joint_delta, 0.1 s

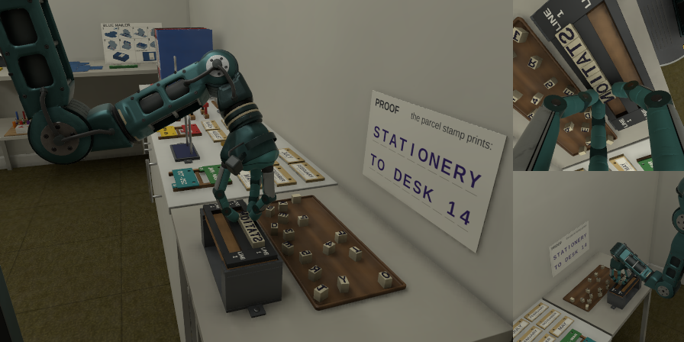R joints 1 1 114 -35 -91 -129, 404 -72 834, -1 -2 -100, -49 87 -2, 14, tips 0 -9 152, 24 14 153, -8 5 153. Torso joints 693. Base. Camera 236 -663 1173, 27 88 -39, 96 -29 0

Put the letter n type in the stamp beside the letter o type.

R501500500500501500507t500497501i504502500m497502500 B500500500
